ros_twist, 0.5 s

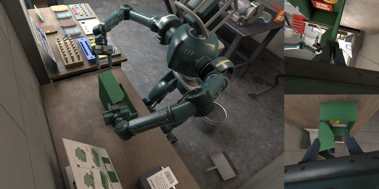R 471 -183 944, 18 75 -63, -96 1 -26, 61. L 541 74 936, -13 -90 -41, 99 -13 -2, 9. Base. Camera 740 542 1647, -40 -50 -77, -86 49 13

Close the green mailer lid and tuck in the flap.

right_twist: {linear: {x: 0.081, y: 0.019, z: -0.011}, angular: {x: 0.45, y: 0.28, z: -0.48}}
right_gripper: {position: 0.061}
left_twist: {linear: {x: 0.000, y: 0.000, z: 0.000}, angular: {x: 0.00, y: 0.00, z: 0.00}}
left_gripper: {position: 0.007}
cmd_vel: {linear: {x: 0.000, y: 0.000}, angular: {z: 0.000}}
